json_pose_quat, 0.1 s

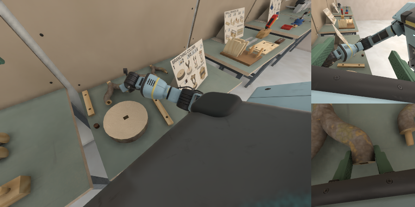R 729 -256 52, 65 -4 -76, -3 -100 2, 41. L 463 74 454, -27 -96 -7, -94 28 -21, 110. Base. Head -41 51. Camera 179 -50 565, 47 -41 -78, -66 -75 0
{"right": {"position": [0.729, -0.256, 0.052], "rotation": [0.014, 0.938, -0.012, 0.347], "gripper": 0.041}, "left": {"position": [0.463, 0.074, 0.454], "rotation": [0.497, 0.377, -0.626, 0.468], "gripper": 0.110}, "base": [0.000, 0.000, 0.000], "head": [-0.721, 0.893]}

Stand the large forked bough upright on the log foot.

{"right": {"position": [0.720, -0.244, 0.101], "rotation": [0.025, 0.930, 0.063, 0.362], "gripper": 0.031}}
